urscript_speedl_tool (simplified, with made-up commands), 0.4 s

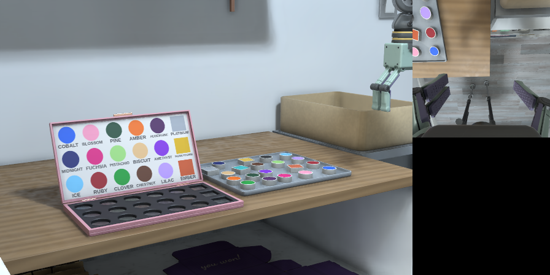R 444 199 1281, 0 100 0, 88 0 48, 120. Base. Camera 345, 0 20 98, 100 1 0

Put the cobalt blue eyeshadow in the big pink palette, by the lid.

speedl(in_tool([0.000, 0.000, 0.000, 0.00, 0.00, 0.00]), a=5)
rq_move(0)
set_base([0.109, 0.169, 0.038])
